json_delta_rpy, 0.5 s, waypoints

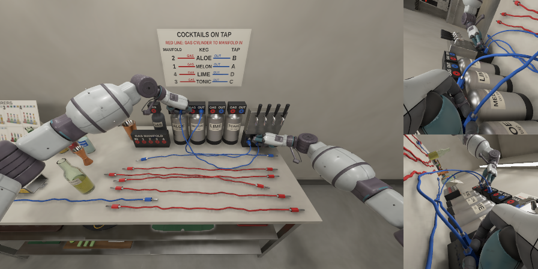R 831 -338 51, 61 43 -66, -1 84 54, 3, tips 28 40 135, 27 71 136, 9 56 79. L 860 111 247, 63 0 -78, -2 100 -2, 2, tips 28 -41 135, 27 -71 136, 9 -55 79. Base. Head 0 38. Camera 197 0 608, 79 0 -62, 0 -100 0

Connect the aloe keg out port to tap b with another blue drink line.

{"right": {"position": {"x": -20.0, "y": -15.0, "z": 20.0}, "rotation": {"roll": -1.5, "pitch": 2.6, "yaw": -2.0}, "grip": 0.01, "thumb": {"thumb_x": 0.1, "thumb_y": 0.0, "thumb_z": 0.4}, "index": {"index_x": 0.1, "index_y": 0.3, "index_z": -0.3}, "middle": {"middle_x": 0.0, "middle_y": -0.5, "middle_z": 0.3}}, "left": {"position": {"x": -20.0, "y": 5.0, "z": 20.0}, "rotation": {"roll": 0.1, "pitch": -0.2, "yaw": 0.1}, "grip": 0.00, "thumb": {"thumb_x": 0.0, "thumb_y": -0.1, "thumb_z": 0.2}, "index": {"index_x": 0.0, "index_y": -0.3, "index_z": -0.5}, "middle": {"middle_x": 0.0, "middle_y": 0.0, "middle_z": -0.1}}, "base": {"forward": -1.1, "left": 0.0, "turn_left": 0.0}}
